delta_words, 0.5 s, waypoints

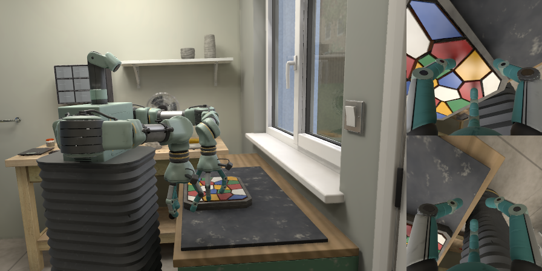R -78 360 849, 0 100 0, -100 0 -1, 50, tips 0 -33 146, 29 16 146, -29 16 146. L 12 392 1065, 0 100 0, -12 0 -99, 78, tips 0 48 147, 40 -23 147, -41 -24 147. Base. Camera 456, -1 16 99, 100 4 0

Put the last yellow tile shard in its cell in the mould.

R right 0 tipaway 0 close 1t500500500i500500500m500500500 L up 50 away 70 open 10t500504500i504498500m495497500 B500500500
